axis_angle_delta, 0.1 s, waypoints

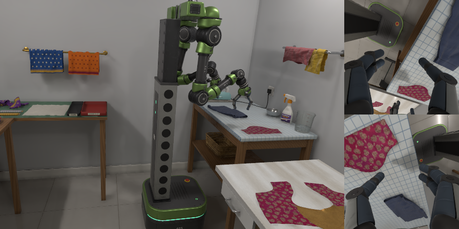R 410 -148 1003, -5 0 -100, -97 24 5, 75, tips 0 -47 145, 12 45 146, -12 45 147. L 283 79 1023, -5 -1 -100, 93 36 -5, 74, tips 0 46 146, 12 -45 147, -12 -45 147. Base. Camera -499 -1795 1478, 23 93 -30, 97 -22 6

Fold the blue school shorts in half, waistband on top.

right position: -0.1 0.1 0.1; rotation: -0.13 -0.98 -0.14 0.8; gripper: 7.5; thumb: 0.0 0.0 0.0; index: 0.0 0.1 0.0; middle: 0.0 0.1 0.0
left position: -0.1 0.1 -0.1; rotation: 0.53 -0.84 0.07 0.9; gripper: 7.3; thumb: 0.0 -0.1 0.0; index: 0.0 -0.1 0.0; middle: 0.0 -0.1 0.0
base: -0.5 -5.5 0.0
